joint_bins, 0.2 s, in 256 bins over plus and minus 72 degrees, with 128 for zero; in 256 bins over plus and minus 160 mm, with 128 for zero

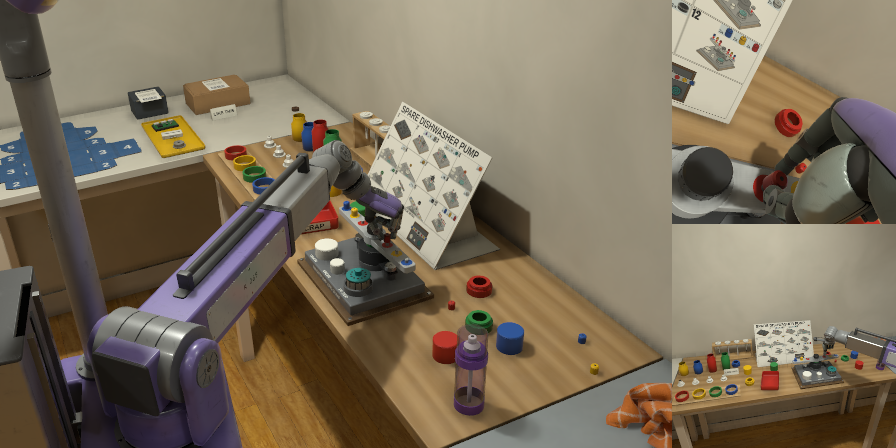R joints -50 92 156 -34 -76 68, 567 481 986, 0 0 -100, 97 -24 0, 0, tips 15 38 121, 16 64 122, 7 33 70, -8 29 64, -17 31 56. Torso joints 662. Base. Camera 105 -895 1856, 21 84 -50, 96 -27 -5

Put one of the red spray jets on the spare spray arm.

128 128 128 128 128 128 0 128 128 128 128 128 128 128 128 128 128 128 128 128 128 128 128 128 128 128
